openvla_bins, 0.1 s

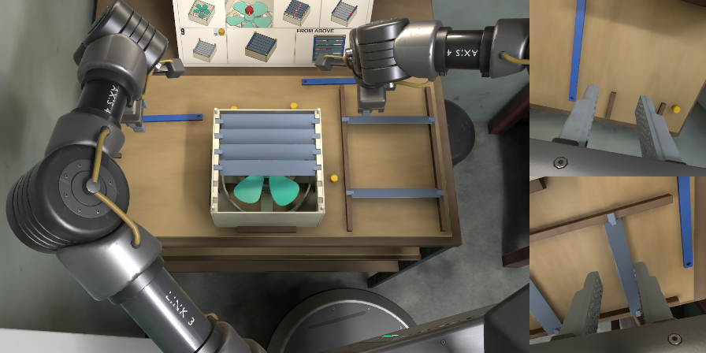R 202 -148 1014, 12 27 95, 2 -96 27, 32. L -225 -111 926, -2 31 95, 1 95 -31, 37. Base. Camera 1045, 1 -31 -95

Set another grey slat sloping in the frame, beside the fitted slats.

135 130 137 130 132 126 74 128 128 128 128 128 128 85 128 128 128
